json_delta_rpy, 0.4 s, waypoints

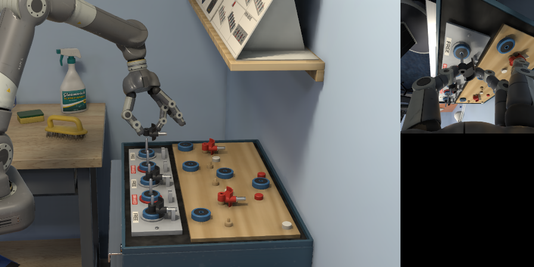R 578 155 111, 7 -32 -95, 99 -9 10, 34, tips 0 -31 176, 30 107 171, 0 27 178, -30 95 176. Base. Camera -168 -1582 799, 44 83 -35, 89 -46 2

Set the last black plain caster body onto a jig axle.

{"arm": {"position": {"x": -0.7, "y": 0.2, "z": -4.9}, "rotation": {"roll": -0.2, "pitch": 0.0, "yaw": 0.0}, "grip": 0.13, "thumb": {"thumb_x": 0.0, "thumb_y": 9.9, "thumb_z": -2.7}, "index": {"index_x": 0.0, "index_y": 1.3, "index_z": -0.2}, "middle": {"middle_x": 0.0, "middle_y": -13.8, "middle_z": -4.0}, "ring": {"ring_x": 0.0, "ring_y": -0.3, "ring_z": 0.1}}, "base": {"forward": 0.2, "left": 0.0, "turn_left": 0.0}}
